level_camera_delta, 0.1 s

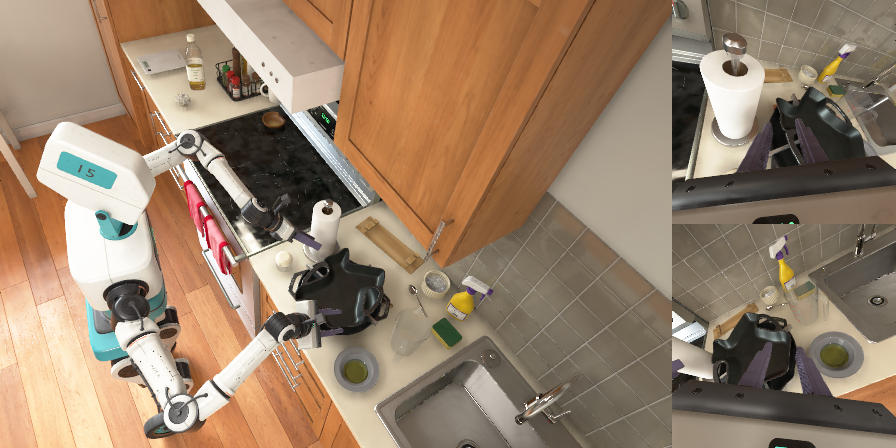R 147 1265 628, 64 64 41, 14 43 -89, 44. L 69 1271 918, 76 65 6, 43 -43 -80, 43. Base. Camera 1473, 9 78 62, 99 -11 0

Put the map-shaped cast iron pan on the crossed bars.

R493475496500500500525 L484478498500500501528 B500500500
